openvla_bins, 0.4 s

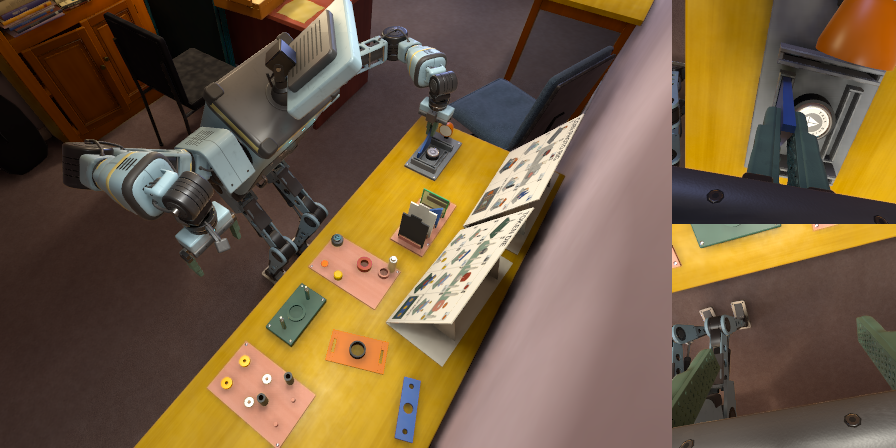R -273 65 902, 1 56 83, -58 68 -45, 110. L 353 -343 1453, 1 56 83, 81 48 -33, 7. Base. Camera 1112, -1 -56 -83

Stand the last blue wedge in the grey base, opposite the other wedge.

128 128 128 128 128 128 255 128 120 115 128 128 128 52 128 128 128
